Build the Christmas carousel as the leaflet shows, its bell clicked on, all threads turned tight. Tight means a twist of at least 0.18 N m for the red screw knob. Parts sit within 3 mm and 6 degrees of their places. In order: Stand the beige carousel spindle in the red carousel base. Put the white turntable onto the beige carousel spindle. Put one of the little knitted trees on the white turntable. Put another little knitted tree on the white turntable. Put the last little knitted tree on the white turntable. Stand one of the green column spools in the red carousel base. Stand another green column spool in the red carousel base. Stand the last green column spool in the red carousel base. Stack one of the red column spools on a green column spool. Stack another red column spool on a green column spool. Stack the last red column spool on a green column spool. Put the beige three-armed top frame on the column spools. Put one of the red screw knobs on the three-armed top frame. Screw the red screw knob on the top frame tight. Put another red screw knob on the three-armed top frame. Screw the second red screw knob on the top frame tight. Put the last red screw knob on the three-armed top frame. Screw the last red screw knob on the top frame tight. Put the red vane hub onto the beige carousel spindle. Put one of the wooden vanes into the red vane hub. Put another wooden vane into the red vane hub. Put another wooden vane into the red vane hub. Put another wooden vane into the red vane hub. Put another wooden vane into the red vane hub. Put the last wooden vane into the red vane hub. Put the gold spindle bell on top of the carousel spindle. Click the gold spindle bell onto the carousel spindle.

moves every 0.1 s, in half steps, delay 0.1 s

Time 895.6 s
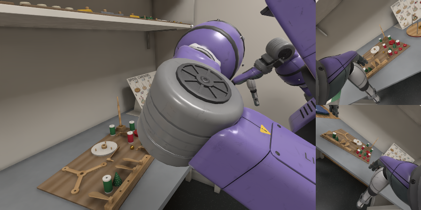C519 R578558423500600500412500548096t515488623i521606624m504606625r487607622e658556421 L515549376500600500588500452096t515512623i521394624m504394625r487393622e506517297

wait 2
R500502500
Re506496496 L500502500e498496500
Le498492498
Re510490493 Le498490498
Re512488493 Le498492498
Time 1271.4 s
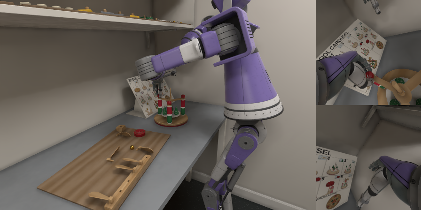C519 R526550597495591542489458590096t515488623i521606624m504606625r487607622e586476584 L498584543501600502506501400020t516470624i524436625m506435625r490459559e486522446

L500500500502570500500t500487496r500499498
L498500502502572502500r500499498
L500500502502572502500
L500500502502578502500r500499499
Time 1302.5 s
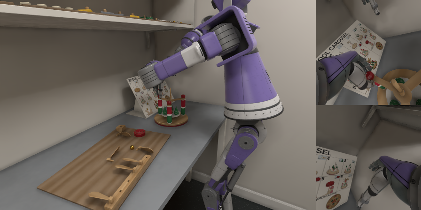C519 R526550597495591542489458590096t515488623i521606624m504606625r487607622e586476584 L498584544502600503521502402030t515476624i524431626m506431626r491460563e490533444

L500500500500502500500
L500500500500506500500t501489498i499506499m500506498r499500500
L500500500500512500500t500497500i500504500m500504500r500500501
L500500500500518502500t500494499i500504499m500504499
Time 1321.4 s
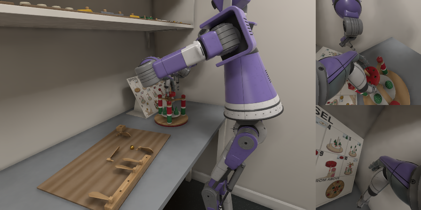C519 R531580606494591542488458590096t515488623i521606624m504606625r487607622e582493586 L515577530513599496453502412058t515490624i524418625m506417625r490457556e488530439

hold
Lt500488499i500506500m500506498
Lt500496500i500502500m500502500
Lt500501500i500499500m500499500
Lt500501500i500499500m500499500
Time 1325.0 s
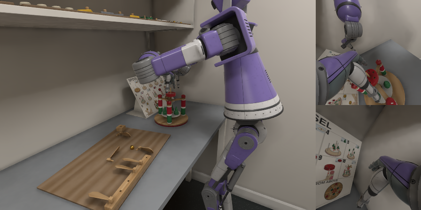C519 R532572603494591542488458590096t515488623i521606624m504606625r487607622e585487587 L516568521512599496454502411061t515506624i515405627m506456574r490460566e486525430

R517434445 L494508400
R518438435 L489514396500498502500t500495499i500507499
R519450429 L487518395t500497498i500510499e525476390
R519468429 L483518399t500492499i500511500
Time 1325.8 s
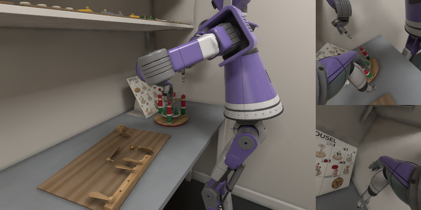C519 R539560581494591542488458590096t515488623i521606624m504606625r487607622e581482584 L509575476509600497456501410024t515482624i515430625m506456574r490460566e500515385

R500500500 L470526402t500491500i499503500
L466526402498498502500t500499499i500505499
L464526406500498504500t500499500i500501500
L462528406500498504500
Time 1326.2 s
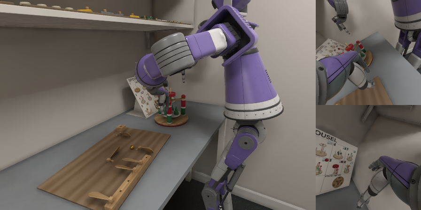C519 R539560581494591542488458590096t515488623i521606624m504606625r487607622e581482584 L502581455507600497458501409017t515477624i515435625m506456574r490460566e511505372

L458528408500498502500t500494499i500504499m500500499
L458530408498498502500t500498500i499500500m500501500
L454532407498498504500t500498500i500502500m500501500
L452532409500498504500t501494499i501505499m500500499r500500499
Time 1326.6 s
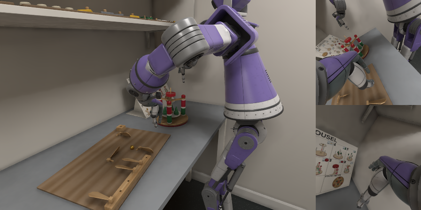C519 R539560581494591542488458590096t515488623i521606624m504606625r487607622e581482584 L493587434505600498460500408013t515474624i515435625m506457574r490460566e517499368

L452534411500498502500t500499500i500499500m500499500r500500501
L450536415500498502500i500497500
L449538419i499495501m500500501r500500501
L451540427498498502500
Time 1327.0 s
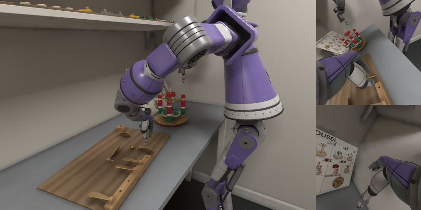C519 R539560581494591542488458590096t515488623i521606624m504606625r487607622e581482584 L482595415504600499462500408013t515473624i516434625m506456574r490460566e516500368

L462540444
L473536462498500502500
L485524481
L496508494
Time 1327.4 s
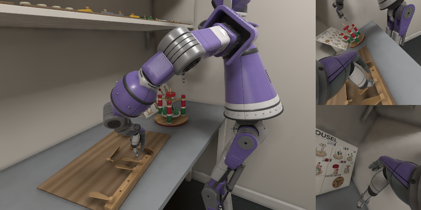C519 R539560581495591542488458590096t515488623i521606624m504606625r487607622e581482584 L476602406503600498462500407013t515473624i515433625m506456574r490460566e513506371

hold
hold
L502518502
L502536502500500502500
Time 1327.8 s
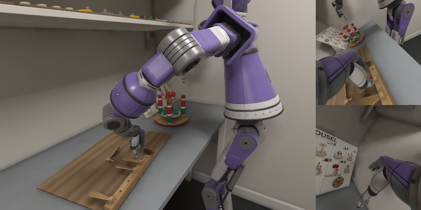C519 R539560581494591542488458590096t515488623i521606624m504606625r487607622e581482584 L476604406503600498462499407013t515473624i515433625m506456574r490460566e513506371

L502544502
L500538500
L500524500
hold
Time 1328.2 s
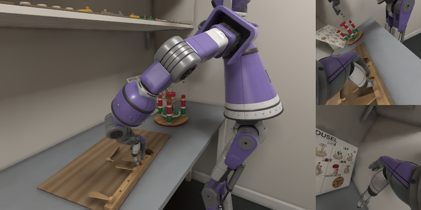C519 R539560581495591542488458590096t515488623i521606624m504606625r487607622e581482584 L476612406502600498462499407013t515473624i515433625m506456574r490460566e511511373

hold
hold
Lt500496500i500505500
hold
Lt500496500i500505500
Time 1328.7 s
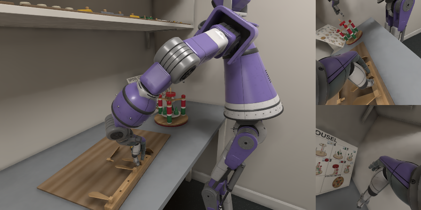C519 R539560581495591542488458590096t515488623i521606624m504606625r487607622e581482584 L476612406502600498462499407009t515470624i515437626m506457574r490460566e511511373

Lt500497500i501506500
Lt500497500i501505500
Lt500497500i501506500
Lt500497500
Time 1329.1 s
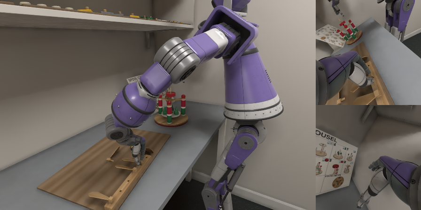C519 R539560581495591542488458590096t515488623i521606624m504606625r487607622e581482584 L476612406502600498462499407003t515467624i516442626m506457574r490460566e511511373

Lt499500500i500503499
Lt500496499i501506498m500500499r500500499
Lt501491497i502510496m500500497r500500497
Lt501489497i502512496
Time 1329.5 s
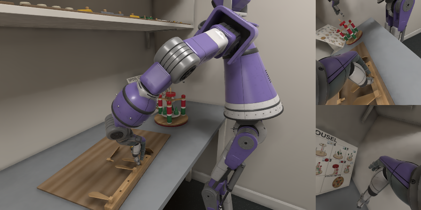C519 R539560581495591542488458590096t515488623i521606624m504606625r487607622e581482584 L476612406502600498462499407002t515466624i516443626m506457573r490460565e511511373

Lt501490497m500500497r500500497
L500492500t501489497i502512496m500500497r500500497
L500476500m500500497r500500497
L500466500m500500497r500500497
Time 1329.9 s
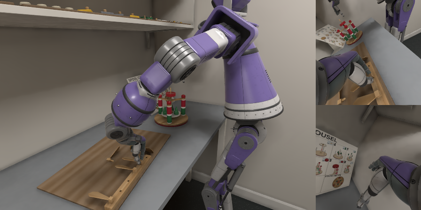C519 R539560581495591542488458590096t515488623i521606624m504606625r487607622e581482584 L476609406502600498462499407001t515466624i517443626m506456569r490460561e512509373

L500464500
L503462508m500500497r500499497
L507460522500498500500
L513456543m500500497r500499498
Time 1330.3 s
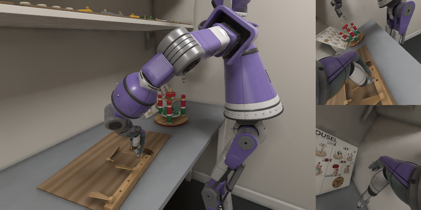C519 R539560581495591542488458590096t515488623i521606624m504606625r487607622e581482584 L477601409502600498463498407001t515466624i517444626m507456566r490459558e514504370

L516454565502496500500
L521456581m500499498r500499499
L526456591500496500500
L526458591500494500500
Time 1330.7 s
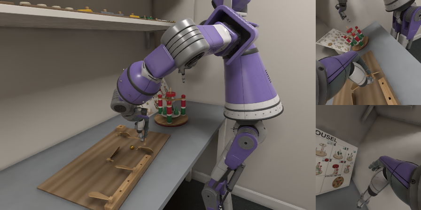C519 R539560581495591542488458590096t515488623i521606624m504606625r487607622e581482584 L481591425501600498465498406001t515466624i517444626m507456564r490458557e516500369

L524462595502494500500t502489497m500499499r499499499
L526464597502494500500
L526464593502494500500
L526464597502494500500
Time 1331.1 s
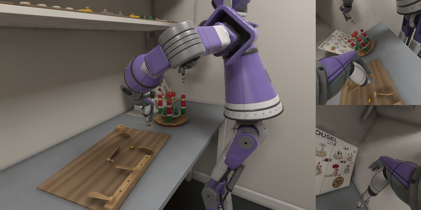C519 R539560581495591542488458590096t515488623i521606624m504606625r487607622e581482584 L486583446501600498469499405002t515466624i517444626m507455563r489457556e513503371

L526468597502494500500
L526470595500494500500e464526534
L526468599500492500500e459524541
L524470597502492500500
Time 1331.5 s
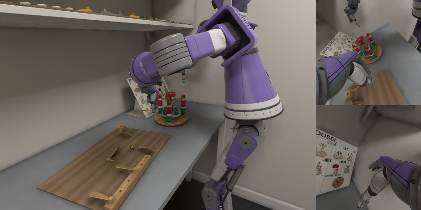C519 R539560581495591542488458590096t515488623i521606624m504606625r487607622e581482584 L492576468500600498474499403002t515466624i517444626m507454563r489457556e505509378

L528474596502494500500
L526472595502494500500
L528472596502492500500
L528476598500492500500
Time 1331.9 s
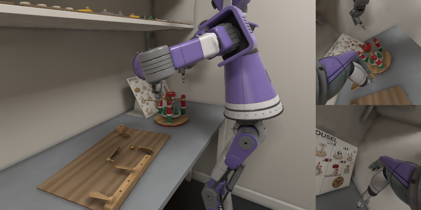C519 R539560581495591542488458590096t515488623i521606624m504606625r487607622e581482584 L498570489501600499479500402002t515466624i517444626m507454563r489457556e495516393

L526476599500494502500e460520593
L526478601502494502500t503489497i501512496e464516598
L528480598e472516600
L526486597500496500500e480514601
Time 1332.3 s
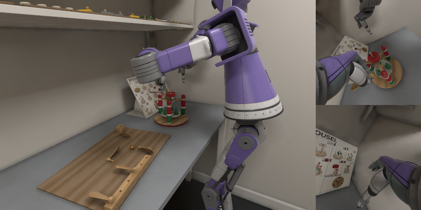C519 R539560581495591542488458590096t515488623i521606624m504606625r487607622e581482584 L503565511500600499483499402002t516466624i517443626m507455563r489457556e487520414

L526488597502496500500e487510603
L523500585502496500500
L518514561
L510512537502498502500
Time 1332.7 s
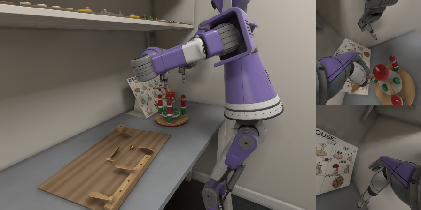C519 R539560581495591542488458590096t515488623i521606624m504606625r487607622e581482584 L508565529500600499485499401002t517466624i517443626m507455563r489457556e486523434

L505508516
hold
hold
hold
hold
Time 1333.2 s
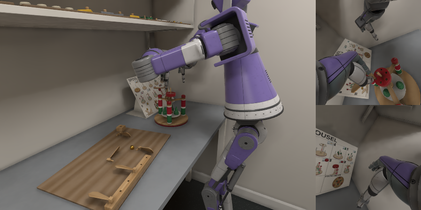C519 R539560581495591542488458590096t515488623i521606624m504606625r487607622e581482584 L509566531500600500486500401002t517466624i517443626m507455563r489457556e486524435

L502504500498504504500
L502510500498508506500
L500512500498506504500
L500512500
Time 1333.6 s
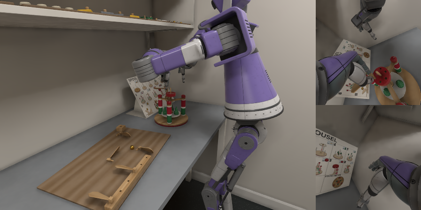C519 R539560581495591542488458590096t515488623i521606624m504606625r487607622e581482584 L509568531497600499482499402002t517466624i517443626m507455563r489457556e486524436

L500508500
hold
hold
hold
L502504500t500489496
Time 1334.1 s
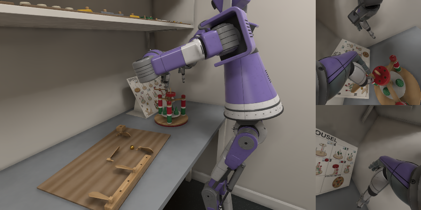C519 R539560581495591542488458590096t515488623i521606624m504606625r487607622e581482584 L509569531497600499482498402002t517466624i517443626m507455563r489457556e486525436

L502510500
L502514502502502500500
L500514502502504500500
hold
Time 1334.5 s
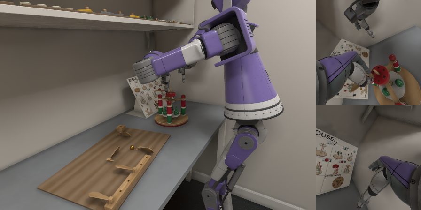C519 R539560581495591542488458590096t515488623i521606624m504606625r487607622e581482584 L509571532497600500481499402002t516465624i517443626m507455563r489457556e487526436

hold
hold
Lt501495499i501506498
Lt500499500i500501500
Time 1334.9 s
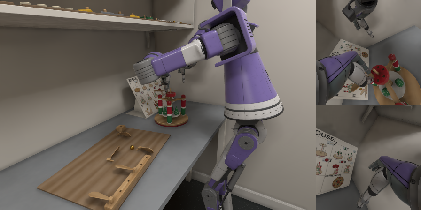C519 R539560581495591542488458590096t515488623i521606624m504606625r487607622e581482584 L509571532497600500480499402002t516466624i517443626m507455563r489457556e487526436

Lt500501500i500499500
Lt500501500i500498500
Lt500502500i500498500
Lt500503500i499497500
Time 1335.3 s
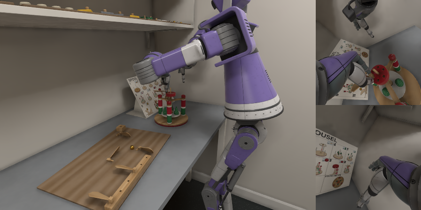C519 R539560581495591542488458590096t515488623i521606624m504606625r487607622e581482584 L509571531497600500480499402005t515468624i517441626m507455563r489457556e487526436

Lt500507500i499491499m500502503r500501504
Li499493499m500501503r500501505
Lt500503500m500500506r501501505
Lm500500504r501501505
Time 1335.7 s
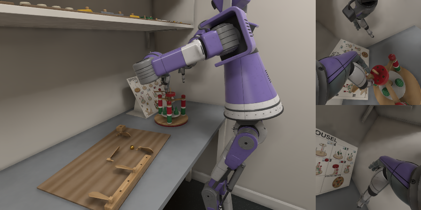C519 R539560581495591542488458590096t515488623i521606624m504606625r487607622e581482584 L509571531497600500480499402015t515474624i516433625m507456566r490458560e487526436

L500490500m500502505r500501505
L500470500m500501504r500501504
L497462488m500500505
L492468470m500500502
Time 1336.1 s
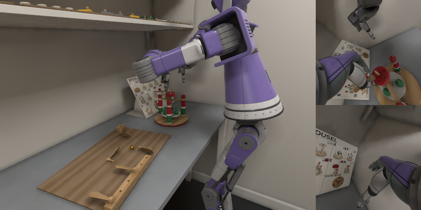C519 R539560581494591542488458590096t515488623i521606624m504606625r487607622e581482584 L509566531497600500480499402014t515473624i515433625m507457572r490460565e486524435

L484482445498502496500m500500502
L475494423
L472504408498502496500
L472512404498504494500
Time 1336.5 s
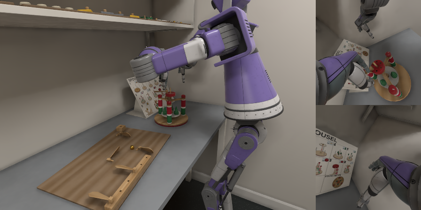C519 R539560581494591542488458590096t515488623i521606624m504606625r487607622e581482584 L505564515499600499479499402014t515473624i515433625m507457574r490460566e486521419

L470514400497504492500e523478396
L472518402497504492500
L472520404498504494500
L472522404497504492500
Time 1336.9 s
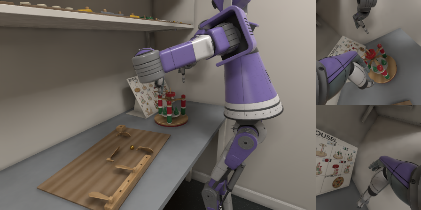C519 R539560581495591542488458590096t515488623i521606624m504606625r487607622e581482584 L498568493504600498476499403014t515473624i515433625m507457574r490460566e493517397

L470522402495504492500
L470522404495504492500
L470524404497504492500
L470526402497506492500
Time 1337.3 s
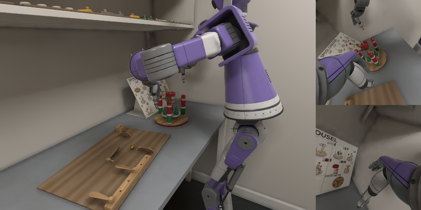C519 R539560581494591542488458590096t515488623i521606624m504606625r487607622e581482584 L492573471510599496473499404014t515473624i515433625m507457574r490460566e502511382

L470526402495506492500
L470526404495504492500
L472528404497504492500
L472530404497506492500
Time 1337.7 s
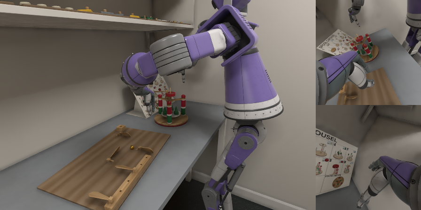C519 R539560581494591542488458590096t515488623i521606624m504606625r487607622e581482584 L486579449515599494470499405014t515473624i515433625m507457574r490460566e509506375

L472530406495506492500
L470530406495504492500
L472532406498504494500
L472534406498504494500
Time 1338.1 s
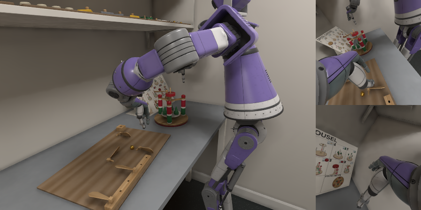C519 R539560581494591542488458590096t515488623i521606624m504606625r487607622e581482584 L480586428521598492466499406014t515473624i515433625m507457574r490460566e511505372

L472536406496504494500
L472538410496504494500
L472540410498504494500
L474542413498504496500
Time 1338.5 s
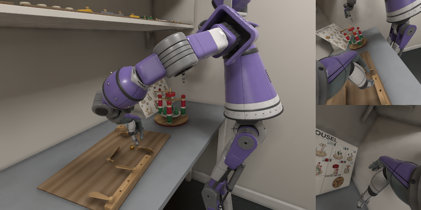C519 R539560581494591542488458590096t515488623i521606624m504606625r487607622e581482584 L475594407525596490464500407014t515473624i515433625m507457574r490460566e509510375

L479542429496504498500e478528525
L485544447496502498500e478532527
L488532471
L497516486
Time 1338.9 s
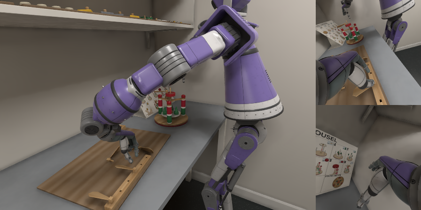C519 R539560581495591542488458590096t515488623i521606624m504606625r487607622e581482584 L471602395527596489463499407014t515473624i515433625m507457574r490460566e506516380

L498502498
hold
hold
hold
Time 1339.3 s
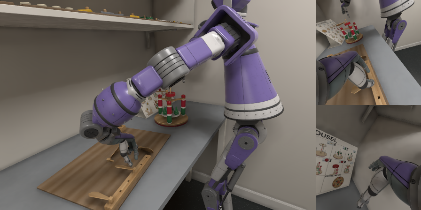C519 R539560581494591542488458590096t515488623i521606624m504606625r487607622e581482584 L471603395526596488463499407014t515473624i515433625m507457574r490460566e505517380

L498518500
L498536502
L500542502
L500538500
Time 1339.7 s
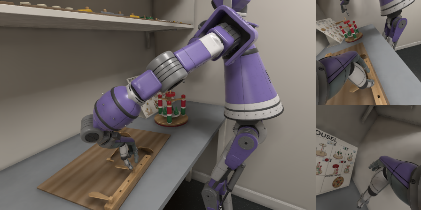C519 R539560581495591542488458590096t515488623i521606624m504606625r487607622e581482584 L471609395527596488463499407014t515473624i515433625m507457574r490460566e504521383

L500524500
hold
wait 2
Lt500495500i500505500
hold
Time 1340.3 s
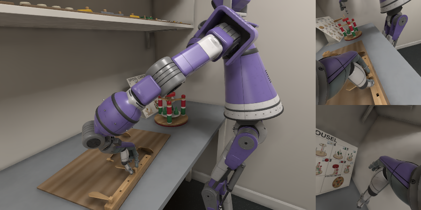C519 R539560581494591542488458590096t515488623i521606624m504606625r487607622e581482584 L471612395526596488463499407014t515473624i515433625m507457574r490460566e503524385

Li500505500
Lt500496500i500505500
Lt499496500i500505500
Lt500496500i501505500
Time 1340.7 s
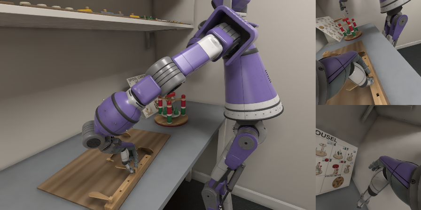C519 R539560581495591542488458590096t515488623i521606624m504606625r487607622e581482584 L471612395526596488463499407004t515468624i516440626m507457574r490460566e503524385

Lt500496500i501505500
Lt500498499i500504499
Lt501493498i501507497m500499498r500500499
Lt501489496i502511495m500500497r500500497
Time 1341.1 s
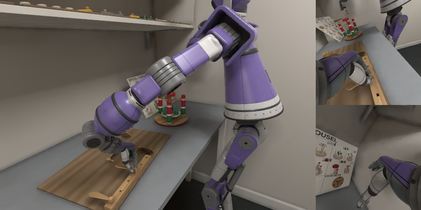C519 R539560581495591542488458590096t515488623i521606624m504606625r487607622e581482584 L471612395526596488463499407002t515466625i516442626m507457574r490460566e503524385

L500494500m500500497
L500478500t501488496i502511496m500500497r500500497
L498466500m500500497r500500497
L500462500502500500500t501489497m500500497
